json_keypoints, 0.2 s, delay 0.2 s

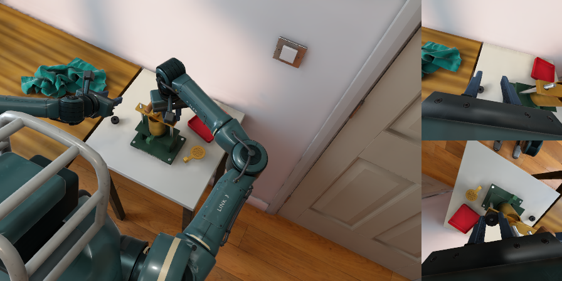R 518 -50 207, 0 0 -100, -52 85 0, 28. L 546 164 170, 76 -10 -65, -13 -99 0, 41. Base. Camera -45 -272 1138, 49 8 -87, 30 -95 9
{"right": {"points": [518.9, -50.0, 326.7, 530.9, -70.0, 206.6, 506.1, -29.4, 206.8]}, "left": {"points": [455.0, 176.4, 247.1, 541.7, 133.7, 169.7, 549.9, 194.6, 169.6]}, "base": [0.0, 0.0, 0.000]}

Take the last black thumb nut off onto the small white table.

{"right": {"points": [519.2, -50.3, 329.8, 526.3, -56.7, 209.8, 511.6, -43.1, 209.8]}, "left": {"points": [454.4, 176.1, 247.5, 541.2, 133.4, 170.1, 549.4, 194.3, 170.0]}, "base": [-0.1, -0.2, 0.000]}
